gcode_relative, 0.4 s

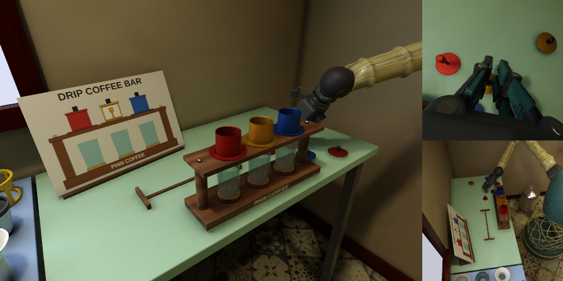R 711 -308 62, 58 -1 -82, -1 -100 0, 12. Camera 210 367 433, 74 -50 -45, -58 -82 -3

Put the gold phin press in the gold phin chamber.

G91 G1 X-4.2 Y10.3 Z44.9 A0.1 B0.0 C1.0 S9.4
